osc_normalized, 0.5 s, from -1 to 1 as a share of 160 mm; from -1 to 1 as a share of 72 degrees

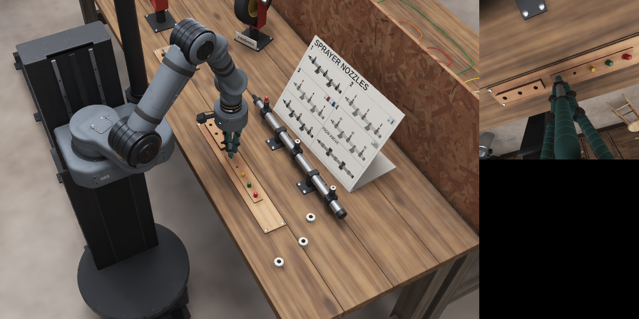R 114 379 51, 0 -1 -100, 92 39 0, 11. Base. Camera 1163 -137 1426, -56 29 -77, 46 89 0

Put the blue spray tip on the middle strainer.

[0.171, 0.314, 0.409, 0.000, 0.000, 0.000, 0.87, 0.000, 0.000, 0.000]
